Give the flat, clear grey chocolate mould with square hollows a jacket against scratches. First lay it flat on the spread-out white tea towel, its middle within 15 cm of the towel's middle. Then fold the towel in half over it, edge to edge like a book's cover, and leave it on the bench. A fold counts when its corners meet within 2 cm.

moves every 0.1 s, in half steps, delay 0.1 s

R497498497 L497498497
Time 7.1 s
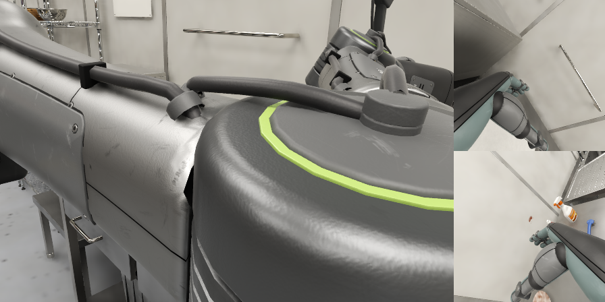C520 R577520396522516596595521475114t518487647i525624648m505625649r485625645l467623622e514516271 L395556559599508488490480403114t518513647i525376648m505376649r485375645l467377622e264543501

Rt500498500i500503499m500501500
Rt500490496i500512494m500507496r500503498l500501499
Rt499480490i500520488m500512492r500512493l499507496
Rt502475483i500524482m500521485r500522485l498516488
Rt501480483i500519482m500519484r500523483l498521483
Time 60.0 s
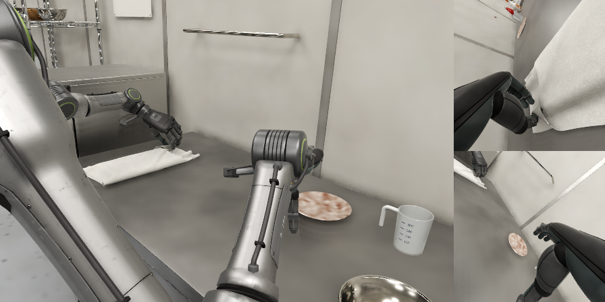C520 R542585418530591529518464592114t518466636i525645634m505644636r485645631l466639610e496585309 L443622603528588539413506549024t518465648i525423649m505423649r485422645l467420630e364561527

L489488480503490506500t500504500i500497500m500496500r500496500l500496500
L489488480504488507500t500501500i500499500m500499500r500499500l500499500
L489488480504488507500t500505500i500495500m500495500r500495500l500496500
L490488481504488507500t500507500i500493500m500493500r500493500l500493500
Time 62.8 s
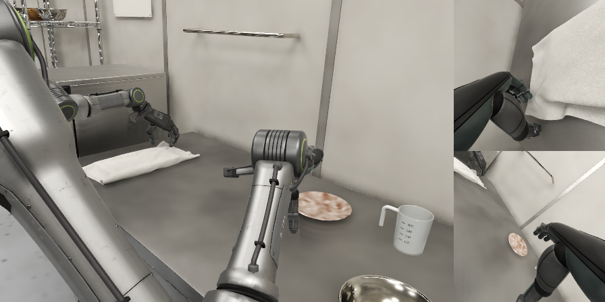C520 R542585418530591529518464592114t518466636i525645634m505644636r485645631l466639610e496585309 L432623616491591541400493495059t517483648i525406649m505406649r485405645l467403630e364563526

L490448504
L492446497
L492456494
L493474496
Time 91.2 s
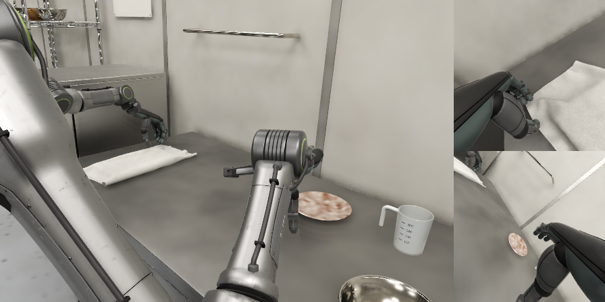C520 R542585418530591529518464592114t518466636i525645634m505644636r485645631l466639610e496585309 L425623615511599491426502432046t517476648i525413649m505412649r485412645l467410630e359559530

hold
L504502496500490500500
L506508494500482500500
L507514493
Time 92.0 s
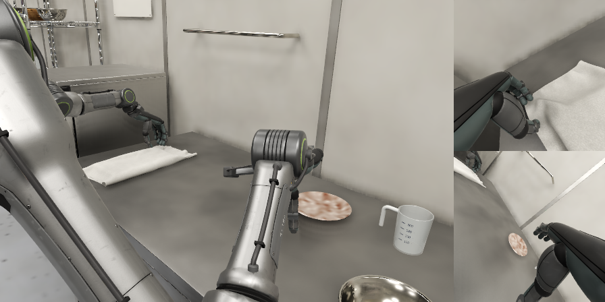C520 R542584418530591529518464592114t518466636i525645634m505644636r485645631l466639610e496585309 L426625614512599491431502427045t517476648i525413649m505413649r485412645l467410630e359561529

L517502486500518500500
L519502485500520500500
L517502486500520500500m500498501
L516502487500518500500
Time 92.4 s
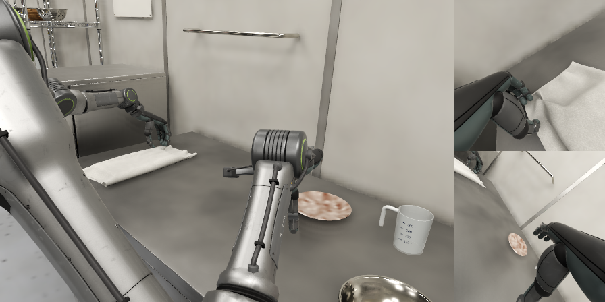C520 R542585418530591529518464592114t518466636i525645634m505644636r485645631l466639610e496585309 L429625613511599491424502435045t518476648i525413649m505413648r485412645l467410630e362559529

L511502489500514500500
hold
hold
Lm501498501
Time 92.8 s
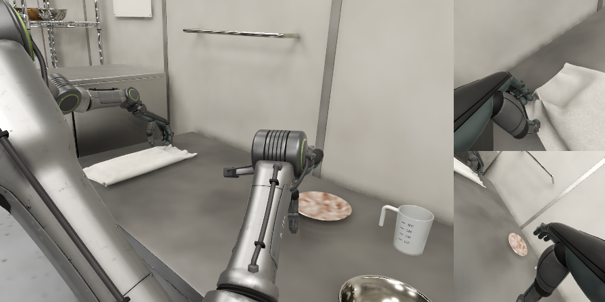C520 R542585418530591529518464592114t518466636i525645634m505644636r485645631l466639610e496585309 L432625612510599490420502440046t518476648i525413649m505413649r485412645l467410630e366556531

hold
hold
hold
Lm500498501
hold
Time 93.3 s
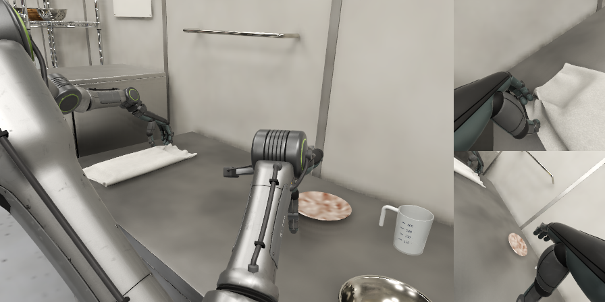C520 R542585418530591529518464592114t518466636i525645634m505644636r485645631l466639610e496585309 L432625612510599490420502440046t518476648i525413649m505413649r485412645l467410630e366555531

L497500494m499497501
L497496494
L497492494
L497488494t500501500i500499500m500497501r500499500l500499500
L499474496m500498501
L496460496t500503500i500497500m500499500r500498500l500497500
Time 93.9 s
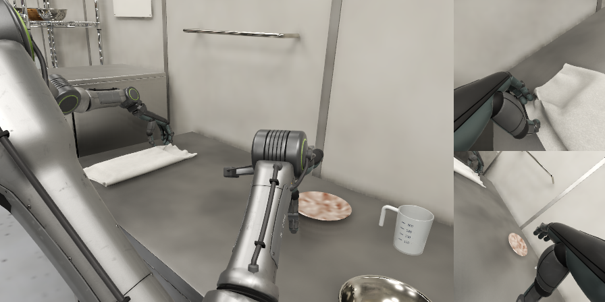C520 R542585418530591529518464592114t518466636i525645634m505644636r485645631l466639610e496585309 L432625612510599490420502441047t518476648i525413649m505410650r485411645l467410630e365556530

L489442497504500499500m500500499
L477434497510498499500r500498500
L462436495518496496500t500503500i500497500m500498499r500497500l500497500
L449442494524494493500t500501500i500499500m500499500r500499500l500499500
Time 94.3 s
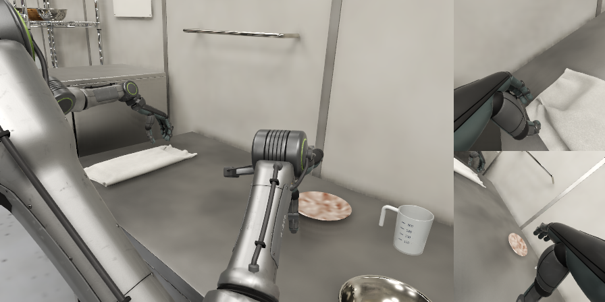C520 R542585418530591529518464592114t518466636i525645634m505644636r485645631l466639610e497585309 L430617612510599492420503440051t518479648i525410649m505410649r485409645l467407630e359559530

L436448492531492492500t500504500i500497500m500497500r500496500l500496500
L428448492537492489500t500501500i500499500m500499500r500499500l500499500
L427450491540492489500t500504500i500496500m500496500r500496500l500496500
L429452491537492489500t500501500i500499500m500499500r501500500l500500499
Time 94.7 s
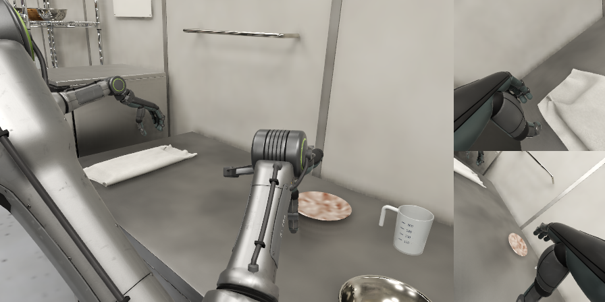C520 R542585418530591529518464592114t518466636i525645634m505644636r485645631l466639610e497585309 L421608612513599510423517439057t518482648i525407649m505407649r485406645l467404630e341567526

L439458492533494490500t500504500i500496500m500497500r500497500l500497500
L449466497527494493500t500501500i499500500m500499500r500499500l500499500
L460474497521496493500t500503500i500497500m500496500r500496500l500496500
L472480497516498496500t500504500i500496500m500496500r500496500l500496500
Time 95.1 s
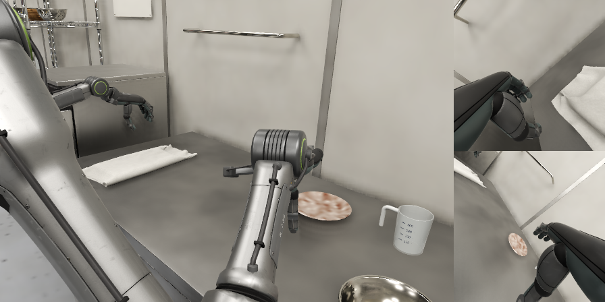C520 R541584418530591529518464592114t518466636i525645634m505644636r485645631l466639610e497585309 L410600612518594530427533441063t518485648i525404649m505404649r485404645l467401630e323571520

L482486496l500497500
L489492497504500499500
hold
hold
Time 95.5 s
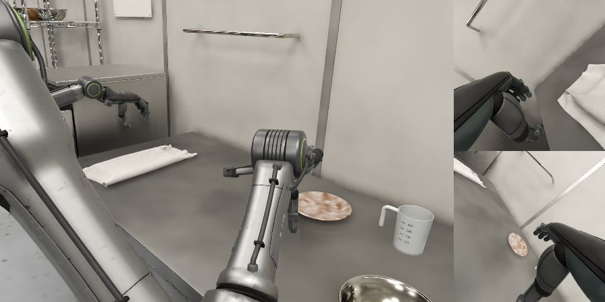C520 R542585418530591529518464592114t518466636i525645634m505644636r485645631l466639610e497585309 L407597612519591537428539442070t517488648i525400649m505400649r485400645l467397630e317571519

hold
hold
hold
hold
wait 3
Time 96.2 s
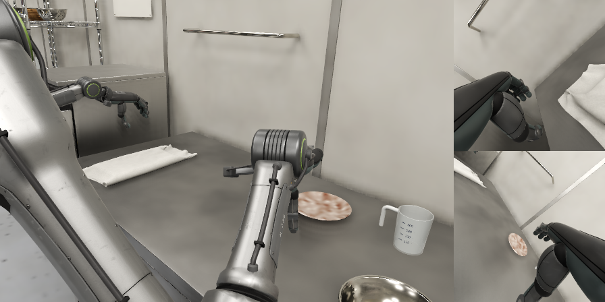C520 R542585418530591529518464592114t518466636i525645634m505644636r485645631l466639610e496585309 L406598612520591537428539442070t517488648i525400649m505400649r485400645l467397630e317571519

hold
hold
hold
hold
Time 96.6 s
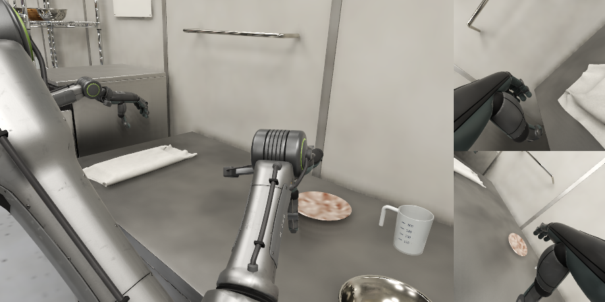C520 R542585418530591529518464592114t518466636i525645634m505644636r485645631l466639610e497585309 L406598612520591537428539442070t517488648i525400649m505400649r485400645l467397630e317571519

hold
hold
hold
hold
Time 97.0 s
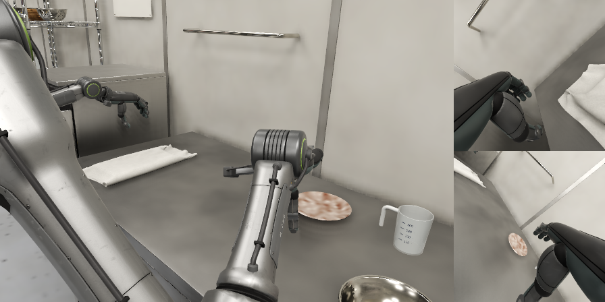C520 R542585418530591529518464592114t518466636i525645634m505644636r485645631l466639610e497585309 L407598612520591537428539442070t517488648i525400649m505400649r485400645l467397630e317571519

done
